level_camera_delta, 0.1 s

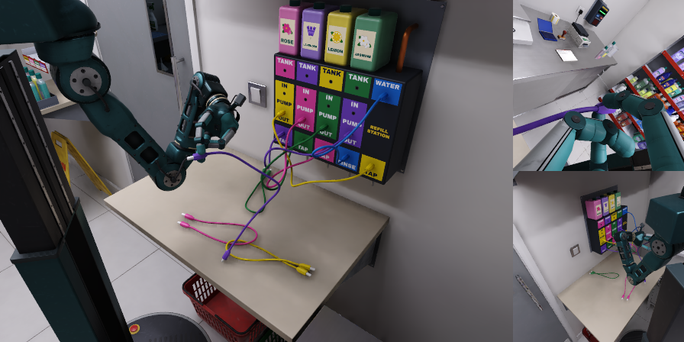R -126 425 696, -21 26 -94, -96 -21 16, 23, tips 0 29 106, 13 7 150, -13 7 150. Base. Camera 1713, -1 56 83, 100 2 0

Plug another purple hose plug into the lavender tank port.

R497452519472493531485t500500499i479487485m522487485 B500500500
